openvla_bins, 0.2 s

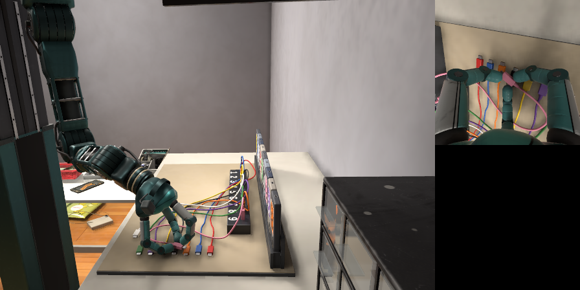R -84 222 742, 44 90 6, -80 36 49, 22, tips 0 -19 137, 17 10 137, -17 10 137. Base. Camera 436, -3 -96 -27

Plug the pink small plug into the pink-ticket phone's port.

128 128 128 128 128 128 21 128 130 128 126 127 128 129 127 128 128 128 128
